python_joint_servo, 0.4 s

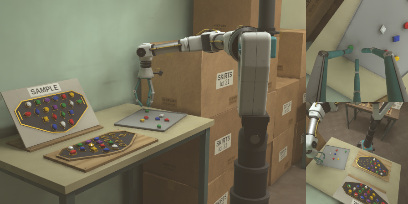R joints 81 75 -90 71 91 -80 -80, 499 -691 56, 0 1 -100, 24 97 1, 32, tips 0 -23 200, 19 11 200, -20 11 200. Torso joints 386. Base. Camera 156 1377 569, 14 -96 -23, -99 -15 0
arm.servo_j([1.420, 1.311, -1.569, 1.243, 1.588, -1.399, -1.399])
arm.gripper.move(0.032)
arm.move_thumb(0.000, -0.023, 0.200)
arm.move_index(0.019, 0.011, 0.200)
arm.move_middle(-0.020, 0.011, 0.200)
torso.move(0.386)
base.move(0.000, 0.000, 0.000)

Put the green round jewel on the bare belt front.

arm.servo_j([1.391, 1.277, -1.578, 1.132, 1.595, -1.363, -1.500])
arm.gripper.move(0.033)
arm.move_thumb(0.000, -0.022, 0.200)
arm.move_index(0.020, 0.011, 0.200)
